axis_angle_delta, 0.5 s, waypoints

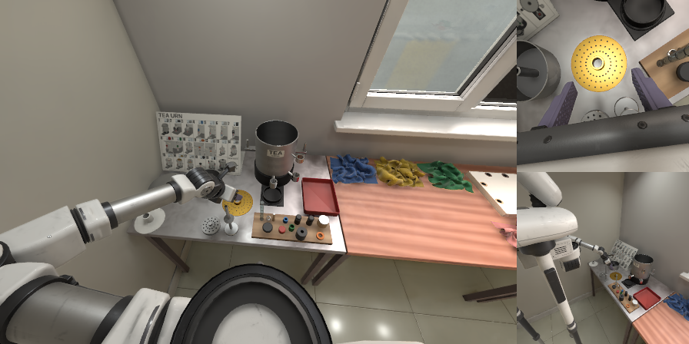R 671 67 156, 43 -27 -86, -53 -85 0, 74. Base. Camera 248 -6 743, 67 -5 -74, -8 -100 0

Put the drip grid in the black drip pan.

position: -3.0 8.4 -5.8; rotation: -0.38 -0.40 -0.83 26.7; gripper: 6.2
base: 0.0 0.0 0.0
